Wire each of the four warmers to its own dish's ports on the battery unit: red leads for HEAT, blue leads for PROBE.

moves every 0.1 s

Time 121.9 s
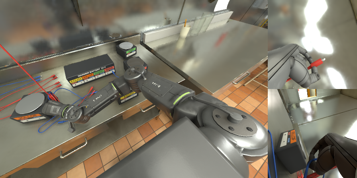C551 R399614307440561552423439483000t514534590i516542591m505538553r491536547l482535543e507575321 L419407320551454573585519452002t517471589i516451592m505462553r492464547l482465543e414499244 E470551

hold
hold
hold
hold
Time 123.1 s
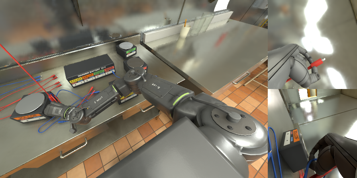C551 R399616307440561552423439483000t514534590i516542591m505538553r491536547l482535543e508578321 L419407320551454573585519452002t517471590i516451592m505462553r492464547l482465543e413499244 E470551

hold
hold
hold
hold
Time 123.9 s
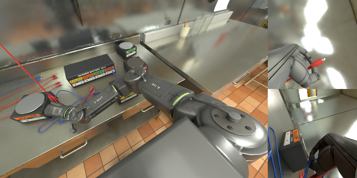C551 R399616307440561552423439483000t514534590i516542591m505538553r491536547l482535543e508578321 L419407320551454573585519452002t517471590i516451592m505462553r492464547l482465543e413499244 E470551

R499508496t501503499i500498499m500500501r500500501
R499512494t500488506i498514506m500499504r500498503l501499503e495507494
R499513494t498474508i496530508m500499507r500497505l501498505
R499514494t499471507i497533507m500499504r500499504l500499504
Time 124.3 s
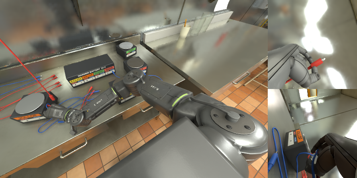C551 R398619305440561551423439483018t513518597i513561599m505536558r492534551l482533546e507579319 L419406320551454573585519452002t517471590i516451592m505462553r492464547l482465543e414499244 E470551

R499514494t499477502m500500505r500500503
R499515494t500489500m500500504r500500502l500500501
R500514494l500500501
R500514494r500500502l500500501
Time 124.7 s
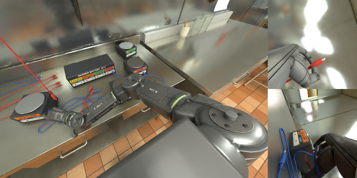C551 R398624303440561551423439483042t513502598i513576600m505536562r492534553l482533548e506583317 L419406320551454573585519452002t517471590i516451592m505462553r492464547l482465543e414499244 E470551

R500513494l500500501
R500509495r500500502
R500505497
Rl501500501 Lt500492497
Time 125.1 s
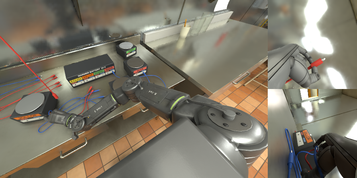C551 R397627302440561552423439483042t513502598i513577600m505536563r492534555l482533549e505586315 L419406320551454573585519452002t517471590i516451592m505462553r492464547l482465543e414499244 E470551

hold
hold
Rl500499500
hold
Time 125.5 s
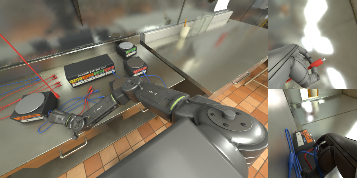C551 R397627302440561551423439483042t513502598i513577600m505536563r492534556l482533550e505586315 L419406320551454573585519452002t516471590i516451592m505462553r492464547l482465543e414499244 E470551

R503499499
R508496495e501495504
R513493490e504495506
R517491486
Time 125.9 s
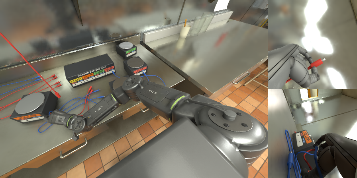C551 R399626301440561552423439483042t513502598i513577600m505536563r492534556l482532550e505585316 L419406320551454573585519452002t516471590i516451592m505462553r492464547l482465543e414499244 E470551

R520490483
R521490483
R521490483
R520490483e506498505
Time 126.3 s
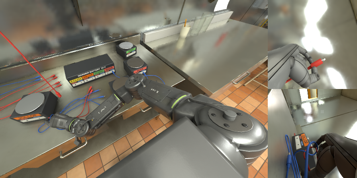C551 R405623296440561551423439483042t513502598i513577600m505536563r492534556l482532550e508584318 L419406320551454573585519452002t516471590i516451592m505462553r492464547l482465543e414499244 E470551

R520490483e505497505
R520490483
R521490483
R521489483e509506502
